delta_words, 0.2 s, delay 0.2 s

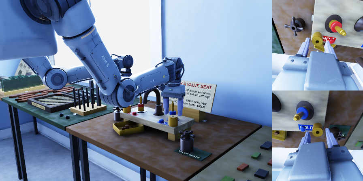R 152 364 1111, 0 100 0, 86 0 -52, 54. L -63 364 1326, 0 100 0, 70 0 -72, 54. Base. Camera 496, -1 23 97, 100 4 0

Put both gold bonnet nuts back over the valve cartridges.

R down 29 near 1 ccw 1 L down 28 ccw 2 B500500500
